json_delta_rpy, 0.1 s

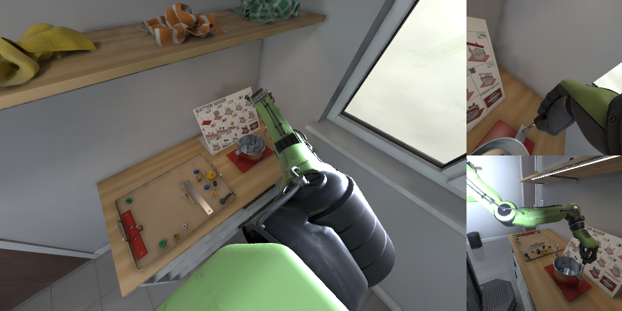R 497 -640 224, 0 -3 -100, -2 -100 3, 11, tips 15 32 124, 23 57 125, 7 59 125, -10 43 55. Base. Head -41 53. Camera 106 -49 800, 46 -40 -80, -65 -76 0

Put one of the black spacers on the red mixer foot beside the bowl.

{"arm": {"position": {"x": 0.1, "y": 0.1, "z": -1.2}, "grip": 0.00, "middle": {"middle_x": 0.1, "middle_y": -1.6, "middle_z": -0.5}}}
